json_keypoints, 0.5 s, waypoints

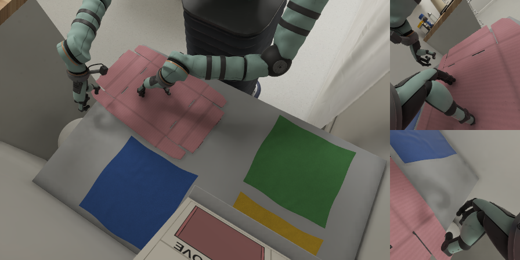R 557 -261 831, -23 0 -97, 97 1 -23, 28, tips 13 11 90, 13 67 91, 5 37 62. L 415 -92 814, 1 -1 -100, -51 86 -1, 81, tips 13 7 104, 18 -86 105, 4 -87 105. Base. Camera 718 282 1598, -30 -21 -93, -51 86 -3
{"right": {"points": [584.1, -260.7, 947.7, 533.5, -261.0, 836.3, 580.4, -260.6, 825.4], "thumb": [13.4, 11.3, 90.5], "index": [13.3, 67.4, 91.4], "middle": [5.2, 36.6, 62.2]}, "left": {"points": [413.8, -91.7, 934.1, 389.5, -49.0, 813.6, 440.6, -135.7, 814.6], "thumb": [12.8, 7.0, 104.1], "index": [17.7, -85.5, 105.1], "middle": [3.9, -87.0, 105.0]}, "base": [0.0, 0.0, 0.000]}

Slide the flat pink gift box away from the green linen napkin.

{"right": {"points": [588.3, -295.1, 946.6, 533.0, -295.2, 837.2, 580.7, -294.7, 824.3], "thumb": [12.9, 10.7, 90.4], "index": [12.8, 68.0, 91.4], "middle": [5.3, 36.6, 62.7]}, "left": {"points": [414.6, -118.6, 930.6, 389.5, -75.3, 810.7, 440.1, -161.5, 810.6], "thumb": [13.0, 6.9, 104.1], "middle": [4.0, -86.0, 106.0]}, "base": [0.1, 0.0, 0.000]}
